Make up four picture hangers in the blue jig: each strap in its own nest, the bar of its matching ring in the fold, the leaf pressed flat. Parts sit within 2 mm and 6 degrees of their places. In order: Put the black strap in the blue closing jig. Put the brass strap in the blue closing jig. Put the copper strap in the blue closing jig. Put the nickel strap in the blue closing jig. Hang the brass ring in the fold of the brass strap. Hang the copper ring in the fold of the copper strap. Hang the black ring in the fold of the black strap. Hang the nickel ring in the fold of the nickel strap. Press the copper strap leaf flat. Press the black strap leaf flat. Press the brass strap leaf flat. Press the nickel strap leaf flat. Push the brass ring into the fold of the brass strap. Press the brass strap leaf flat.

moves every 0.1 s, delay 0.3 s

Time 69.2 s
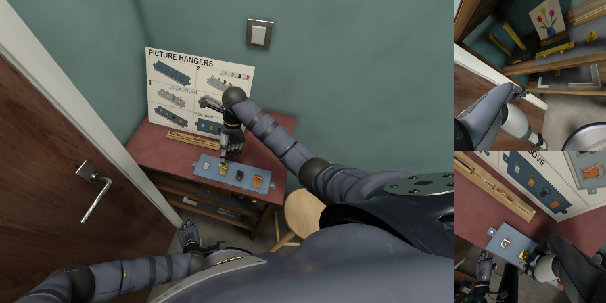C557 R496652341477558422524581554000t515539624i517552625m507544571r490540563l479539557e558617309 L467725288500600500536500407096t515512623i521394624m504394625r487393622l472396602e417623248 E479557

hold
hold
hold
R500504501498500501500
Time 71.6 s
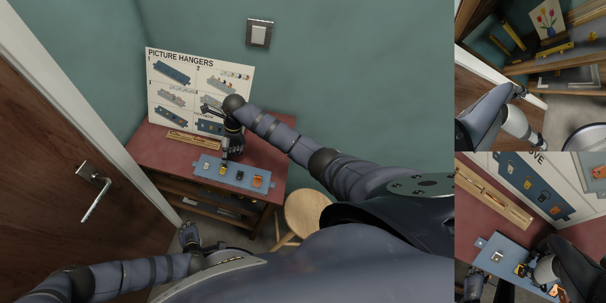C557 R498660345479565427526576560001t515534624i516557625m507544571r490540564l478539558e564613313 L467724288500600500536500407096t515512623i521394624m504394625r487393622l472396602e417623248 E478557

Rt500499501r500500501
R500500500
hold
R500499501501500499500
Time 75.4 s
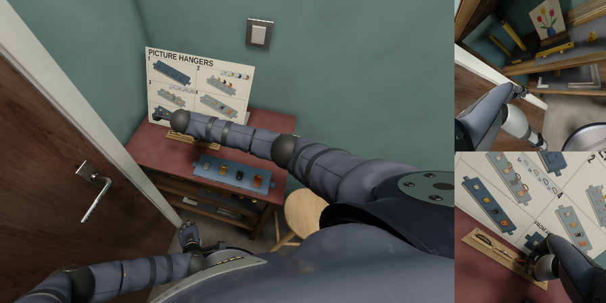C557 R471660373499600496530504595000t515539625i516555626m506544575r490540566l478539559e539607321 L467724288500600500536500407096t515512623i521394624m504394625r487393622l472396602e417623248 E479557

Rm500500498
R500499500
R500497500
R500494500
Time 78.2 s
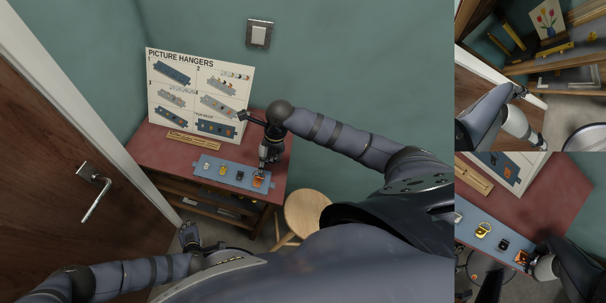C557 R528649330480572434529569567000t515539624i516554626m506544571r490540563l479539557e601598305 L467725288500600500536500407096t515512623i521394624m504394625r487393622l472396602e418623247 E479557

R501509502497501501500
R502511503t501503499r500501499l500501499
R502511505
R502511505501500499500
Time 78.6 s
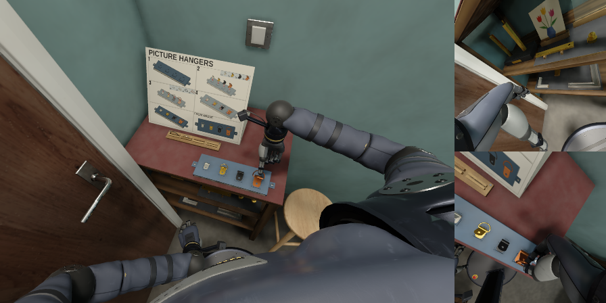C557 R528650330479572434529569566000t515539624i516554626m506544571r490540563l479539557e601598305 L467725288500600500536500407096t515512623i521394624m504394625r487393622l472396602e417623248 E478557

R501510505502500499500
R501510505502500499500
R502509504503500499500
R501506503
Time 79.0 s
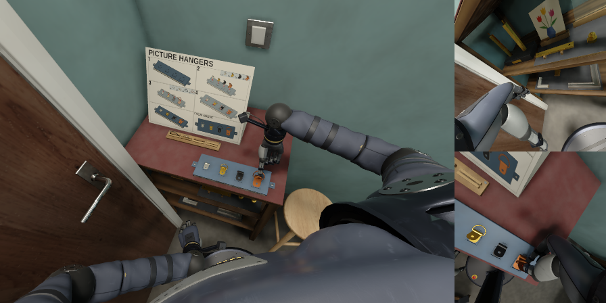C557 R529656332479571433529570565000t515539624i516554626m506544571r490541562l479540556e600599304 L467725288500600500536500407096t515512623i521394624m504394625r487393622l472396602e417623248 E478557

R501504503502500500500
R501503503
R501503502
hold
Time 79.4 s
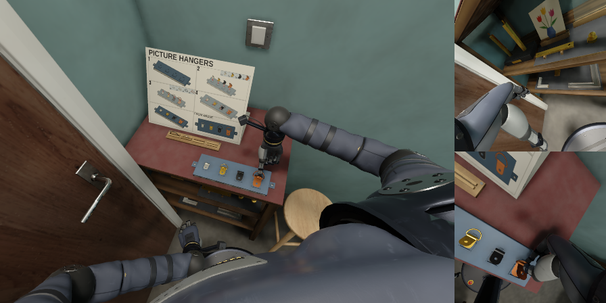C557 R529659334480573435530568567000t515539624i516554626m506544571r490541562l479540556e599600304 L467725288500600500536500407096t515512623i521394624m504394625r487393622l472396602e417623248 E479557

Rt501502499i500498499
R500499501t500501500i500499500
Rt500499500i500501500
R500498502t500498500i500502500
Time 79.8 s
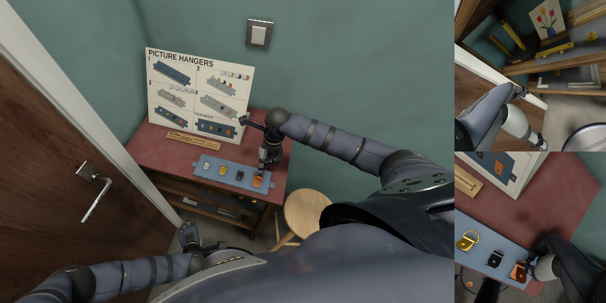C557 R530660335480574435530567568000t515539624i516554626m506544571r490541562l479540556e599600304 L467725288500600500536500407096t515512623i521394624m504394625r487393622l472396602e417623248 E479557

R501498502t500497500i500503500
R501499503t500495500i499505500
R502500505i499506500m500500502r500500502l500500501
R502500506i499504500l500500502
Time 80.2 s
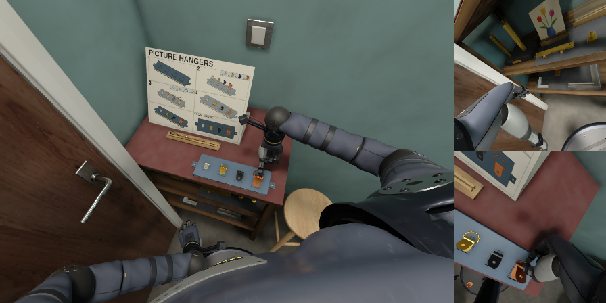C557 R530659336480574436530567568000t515538624i516555626m506544571r490541562l479540556e599600304 L467725288500600500536500407096t515512623i521394624m504394625r487393622l472396602e417623248 E479557

R502500507m500500502r500500502
Rm500500501r500500502
Rm500500501l500499501
Rr500499501
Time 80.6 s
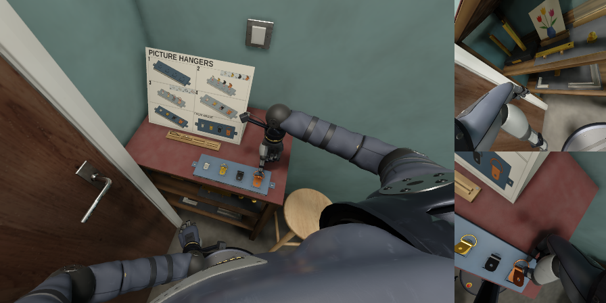C557 R531659338480574435530567568004t515533624i515560626m506544573r490541564l479540558e599600305 L467725288500600500536500407096t515512623i521394624m504394625r487393622l472396602e417623248 E479557

hold
R499498502501500500500l501500501
R497491508503500499500
R491484515505500498500
R476482520509499497500
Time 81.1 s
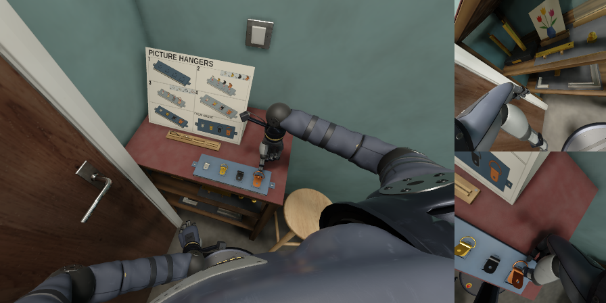C557 R531659338480574436530567568004t515533624i515561626m506544574r490540566l478539559e599600305 L467725288500600500536500407096t515512623i521394624m504394625r487393622l472396602e417623248 E479557

R462483522512498497500
R453485522512498497500
R451488521510499497500
R450491521509499497500
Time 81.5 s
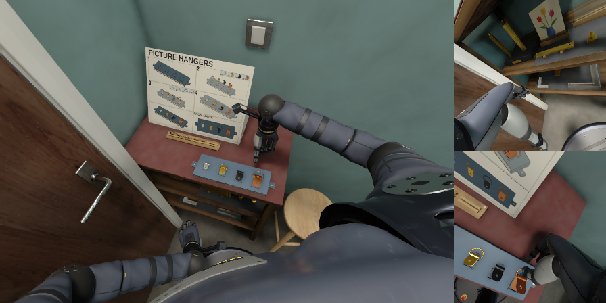C557 R526654345482579442531561573004t515533624i515561626m506544574r490540566l479539560e594600309 L467725288500600500536500407096t515512623i521394624m504394625r487393622l472396602e417623248 E479557

R450492520509499497500
R450494520509499498500
R450495520509499498500
R450496520509499498500e452492514
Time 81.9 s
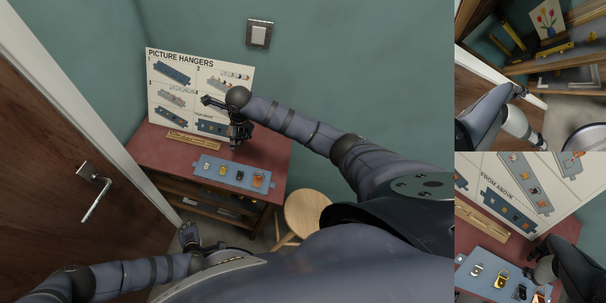C557 R503649356488589456532546583004t515533624i515561626m506544574r490540566l479539560e575604318 L467725288500600500536500407096t515512623i521394624m504394625r487393622l472396602e418623248 E479557

R450497520509500498500
R450499520509500499500
R450500520509499499500
R450502520510499498500
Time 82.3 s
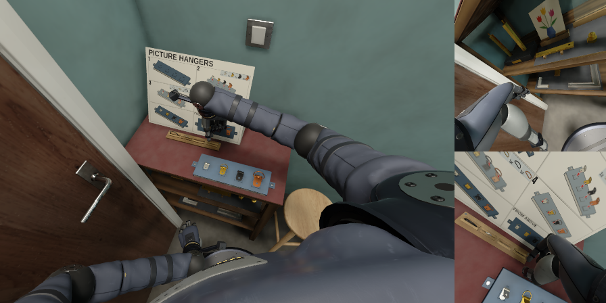C557 R481647365492594467532534589004t515533624i515561626m506544574r490540566l479539560e554602325 L467725288500600500536500407096t515512623i521394624m504394625r487393622l472396602e418623248 E479557

R451505519511499498500
R453510518512498498500e448479494
R457514516513498498500e449475491
R472516511511499498500e462482490
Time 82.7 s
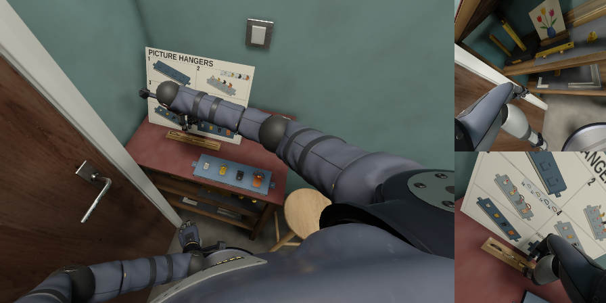C557 R459647375495598480532521593004t515533624i515561626m506544574r490540566l479539560e531597327 L467725288500600500536500407096t515512623i521394624m504394625r487393622l472396602e417623248 E478557

R487518505507500499500e477492490
R497513502e492498494
hold
hold
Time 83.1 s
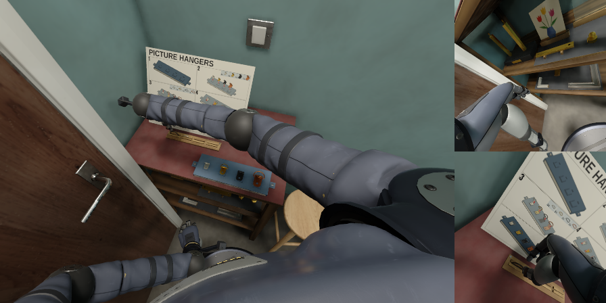C557 R445653381500600495530504595004t515533624i515561626m506544574r490540566l479539560e510587323 L467725288500600500536500407096t515512623i521394624m504394625r487393622l472396602e418623248 E479557

hold
hold
hold
hold
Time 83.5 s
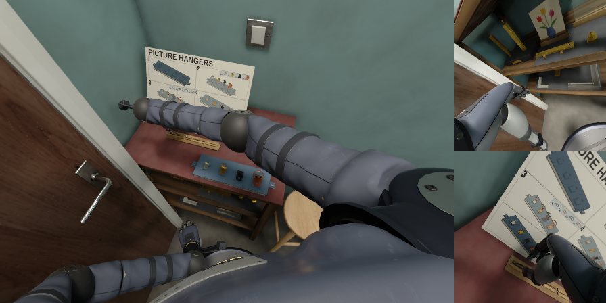C557 R444655381499600497530503595004t515533624i515561626m506544574r490540566l479539560e507587322 L467725288500600500536500407096t515512623i521394624m504394625r487393622l472396602e417623248 E478557

R500507500
R500513499e495498496
R500512499501499500500
R500508501
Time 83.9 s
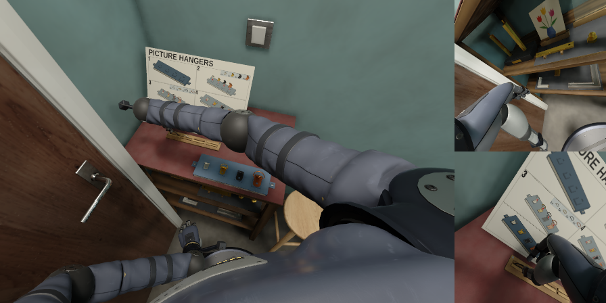C557 R444655381499600497530503595004t515533624i515561626m506544574r490540566l479539560e507587322 L467725288500600500536500407096t515512623i521394624m504394625r487393622l472396602e417623248 E479557

R500505500500500500500
hold
hold
Rt500504500i501494500
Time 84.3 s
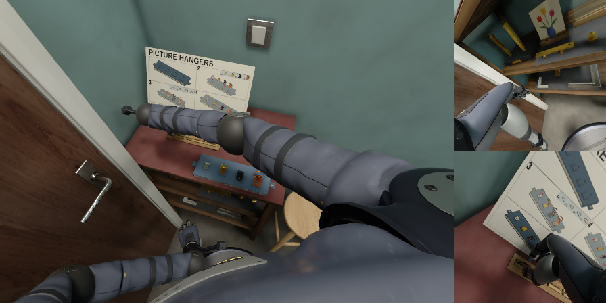C557 R444660381499600498529502596004t515533624i515561626m506544574r490540566l479539560e505587320 L467725288500600500536500407096t515512623i521394624m504394625r487393622l472396602e417623248 E479557

Rt500505500
Rt500505500i501493499
Rt500505500i501494499
Rt500504500
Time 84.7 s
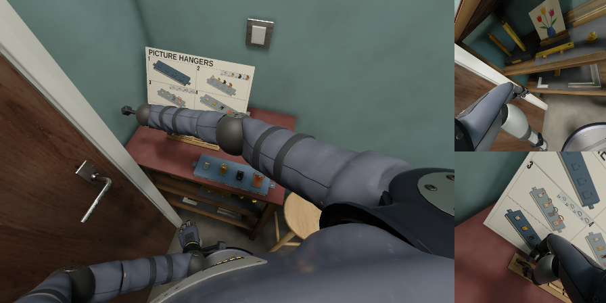C557 R444660381499600498529503596001t515535624i516558626m506544574r490540566l479539560e505587320 L467725288500600500536500407096t515512623i521394624m504394625r487393622l472396602e417623248 E479557

Rt500502499i500498499
Rt500502499i500497499m500500499r500500499l500500499
Rm500500498r500501498l500500498
Rt500503499m500500497
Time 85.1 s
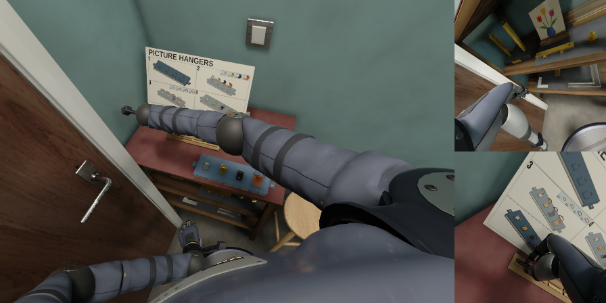C557 R444660381499600498529503596000t515539625i517553626m506544574r490540566l479539560e505587320 L467725288500600500536500407096t515512623i521394624m504394625r487393622l472396602e417623248 E479557

R501499500r500501498l500500498
R500496500
R500494500
R500492500
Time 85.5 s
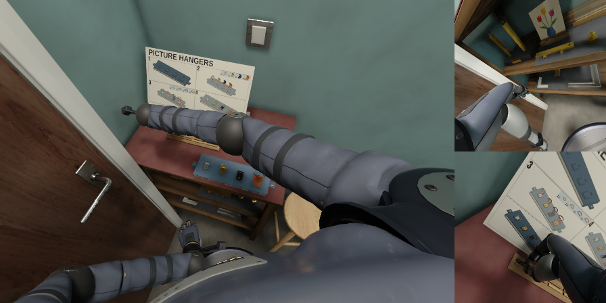C557 R444660381499600498529503596000t515539624i516553626m506544572r490541564l479539558e505587320 L467725288500600500536500407096t515512623i521394624m504394625r487393622l472396602e417623248 E478557

R502490499499500500500
R508486496494501501500e519493515
R517483491490501503500e532491525
R529483484487501503500e547495527
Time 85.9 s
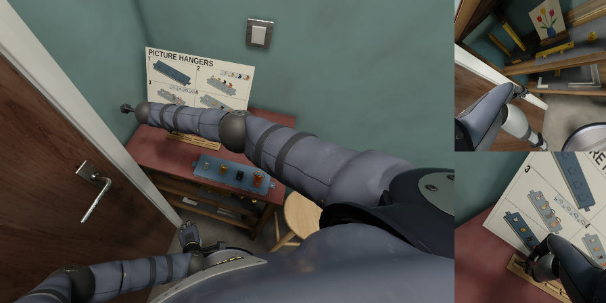C557 R444658381499600497529503596000t515539624i516553626m506544571r490541563l479539557e506587321 L467725288500600500536500407096t515512623i521394624m504394625r487393622l472396602e417623248 E478557

R539484477485501503500e556501523
R544486473485501503500e558504517
R545489472486501503500e556505511
R545491471487501503500e554505506
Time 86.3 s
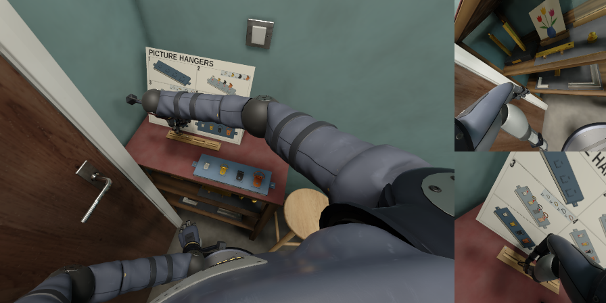C557 R453651375495598483530518594000t515539624i516553626m506544571r490541563l479539557e520584330 L467725288500600500536500407096t515512623i521394624m504394625r487393622l472396602e418623248 E479557

R545493471487501502500
R545495471488501502500
R545497471488501503500
R546498471487501503500
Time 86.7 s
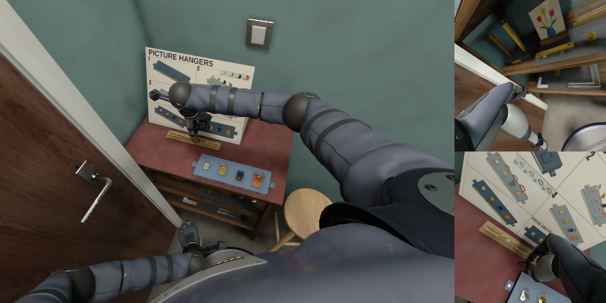C557 R472646363490593465531536588000t515539624i516553626m506544571r490541563l479539557e544587335 L467725288500600500536500407096t515512623i521394624m504394625r487393622l472396602e417623248 E479557

R546500471487501503500
R545503471486501503500e548498486
R544505471485501503500e546496484
R540509475484501504500e540497483
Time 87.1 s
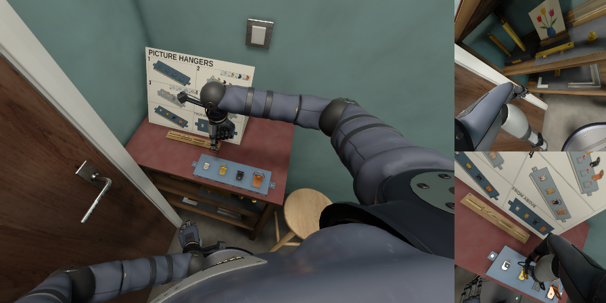C557 R491644350485585450530552580000t515539624i516553626m506544571r490541563l479539557e566589332 L467725288500600500536500407096t515512623i521394624m504394625r487393622l472396602e417623248 E479557

R533514480484501504500
R520516488489501503500
R508516495495501502500
R502510499498500500500
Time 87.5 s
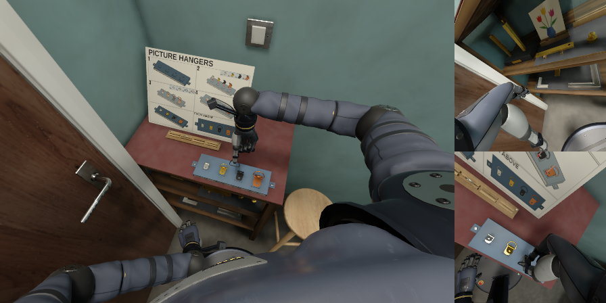C557 R509647338480572433528569566000t515539624i516553626m506544571r490541563l479539557e585588326 L467724288500600500536500407096t515512623i521394624m504394625r487393622l472396602e417623248 E479557

hold
R500500500
hold
hold
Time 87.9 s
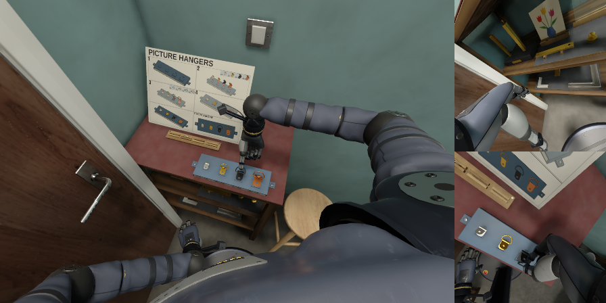C557 R512651335478566428527575561000t515539624i516553626m506544571r490541563l479539557e590589322 L467724288500600500536500407096t515512623i521394624m504394625r487393622l472396602e417623248 E479557

hold
hold
R500504501500501501500
R500508502500502502500
R501509503
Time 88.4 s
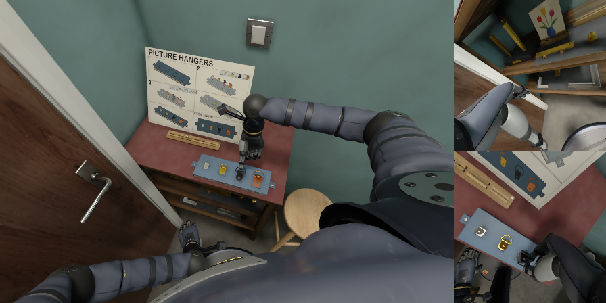C557 R512652335478566428527575561000t515539624i516553626m506544571r490541563l479539557e590589322 L467724288500600500536500407096t515512623i521394624m504394625r487393622l472396602e417623248 E478557

R501509504501500500500
R501509504502500500500
R501509504503500500500
R501508504503500499500
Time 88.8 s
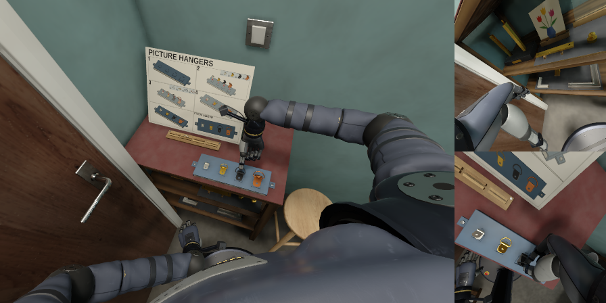C557 R512655336476566429527575560000t515539624i516553626m506544571r490541563l479539557e590590322 L467724288500600500536500407096t515512623i521394624m504394625r487393622l472396602e417623248 E479557

R501507503503500499500
R501505503504500499500
R501504503503500499500
R500503502502500499500
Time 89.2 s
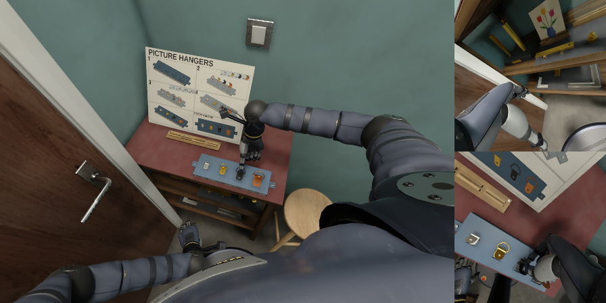C557 R513658338477569431527572563000t515539624i516553626m506544571r490541563l479539557e589591321 L467724288500600500536500407096t515512623i521394624m504394625r487393622l472396602e417623248 E479557

R500502501502500499500
R500501501
Rt501502499
Rt500501500i500499500
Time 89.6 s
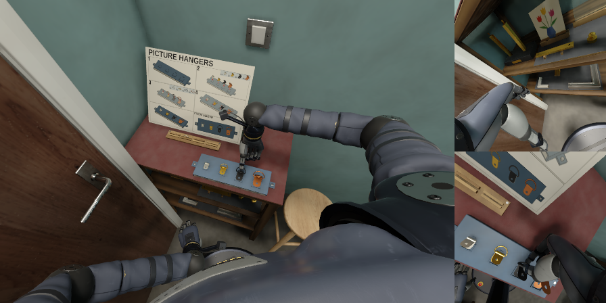C557 R513660339478572434528569566000t515539624i516553626m506544571r490541563l479539557e589591321 L467724288500600500536500407096t515512623i521394624m504394625r487393622l472396602e417623248 E479557

Rt500499500i500501500
Rt500498500i500502500
Rt500497500i500504500
Rt500495500i499505500
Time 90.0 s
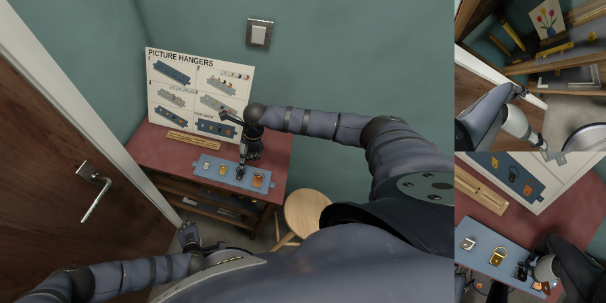C557 R513661340478573435529569567000t515538624i516554626m506544571r490541563l479539557e589591321 L467724288500600500536500407096t515512623i521394624m504394625r487393622l472396602e417623248 E479557

Rt500496500i499506500m500500502r500500501l500500501
Rr500500502l500500502
Rm500500502
Rr500500502
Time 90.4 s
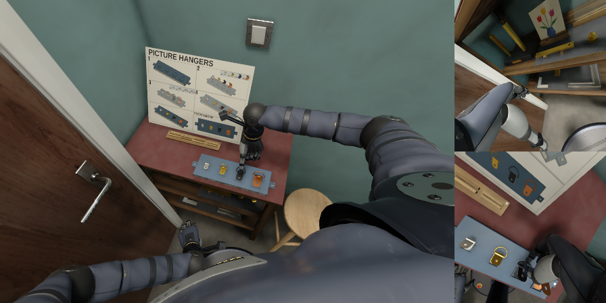C557 R513661340478573435529569567002t515534624i516558626m506544571r490541563l479539557e589591321 L467724288500600500536500407096t515512623i521394624m504394625r487393622l472396602e417623248 E479557

Rm500499501r500499501l500500501
R501500502
R502500505i499503500
R502499507
R502499507
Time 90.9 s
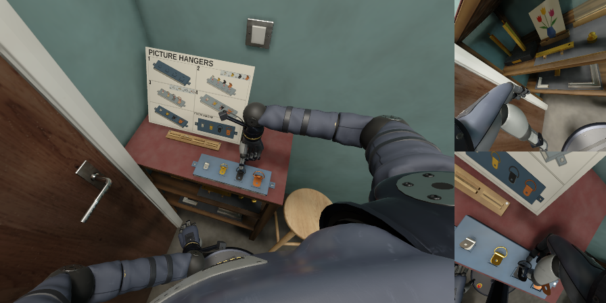C557 R513660340478572435529569567004t515533624i516559625m506544574r491541566l479539559e589591321 L467724288500600500536500407096t515512623i521394624m504394625r487393622l472396602e417623248 E479557

R501499504
Ri500502500
Ri500501500
Ri500500501
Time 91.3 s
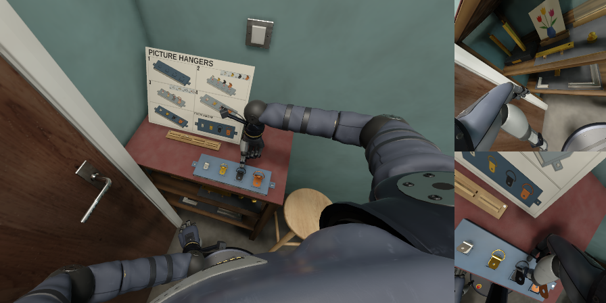C557 R514660342478572435529569567004t515533624i515561625m506543574r490540566l478539559e589591322 L467724288500600500536500407096t515512623i521394624m504394625r487393622l472396602e417623248 E479557

R500499502i500499500
R498492508503500500500
R494485514506500499500
R481482519510499497500
R467483522512498496500
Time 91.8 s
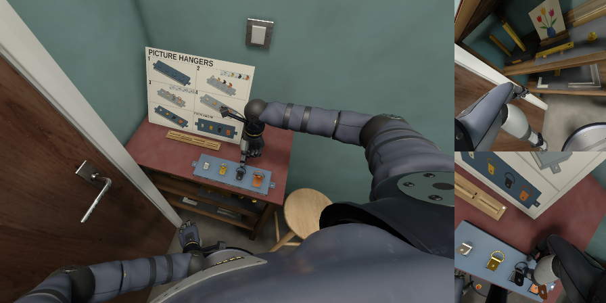C557 R514660343478573435529568567004t515533624i516561625m506543574r490540566l478539559e589591322 L467724288500600500536500407096t515512623i521394624m504394625r487393622l472396602e417623248 E479557

R459486523513498495500
R456489523513499496500e457498518
R455492522512499497500
R455493522511499497500
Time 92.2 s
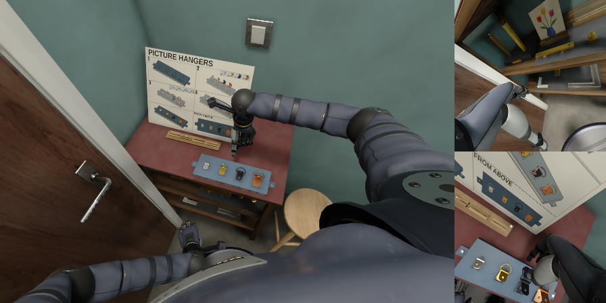C557 R504653353482583447530556577004t515533624i516560625m506543574r490540566l478539559e582590326 L467724288500600500536500407096t515512623i521394624m504394625r487393622l472396602e417623248 E478557

R455495522511499497500
R454497522511499497500
R454500522512499497500
R455503522513499497500
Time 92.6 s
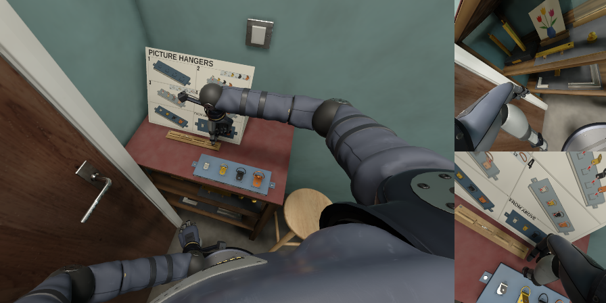C557 R485650363488591461531541586004t515533624i516560625m506543574r490540566l478539559e562589333 L467725288500600500536500407096t515512623i521394624m504394625r487393622l472396602e417623248 E478557

R459508520515499497500
R464512517515498496500
R476516510511499497500e468500491
R489517504507500499500
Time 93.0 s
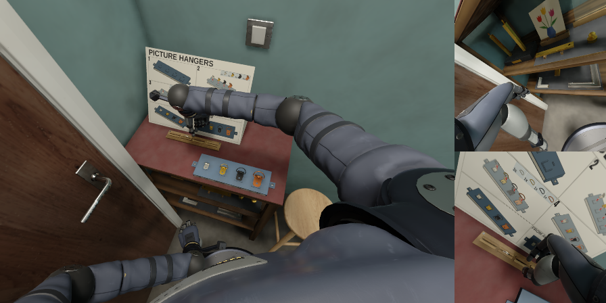C557 R466650373493597478531523592004t515533624i516560625m506543574r490540566l478539559e540588334 L467725288500600500536500407096t515512623i521394624m504394625r487393622l472396602e418623248 E479557

R498512501504500500500
hold
hold
hold
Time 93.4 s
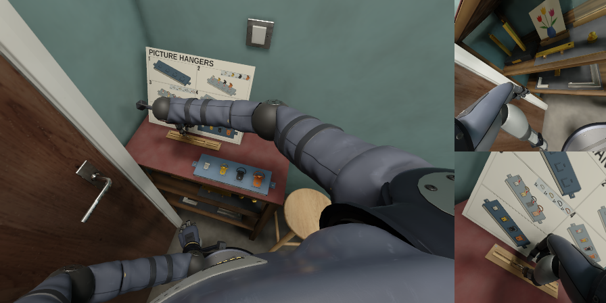C557 R458657378497600492531509595004t515533624i516560625m506543574r490540566l478539559e526588331 L467725288500600500536500407096t515512623i521394624m504394625r487393622l472396602e418623248 E479557

hold
R499506499
R499512498500499500500
R499513498
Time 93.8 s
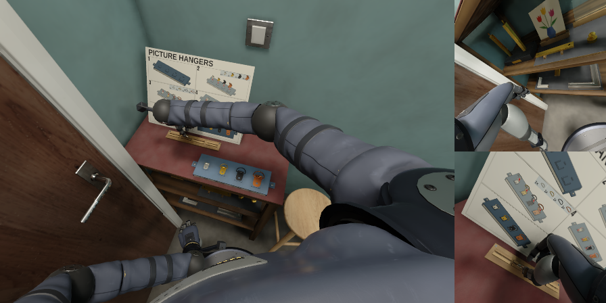C557 R457657378497600492531508595004t515533624i516560625m506543574r490540566l478539559e526589330 L467725288500600500536500407096t515512623i521394624m504394625r487393622l472396602e417623248 E478557

R500509499
R500504500
hold
hold
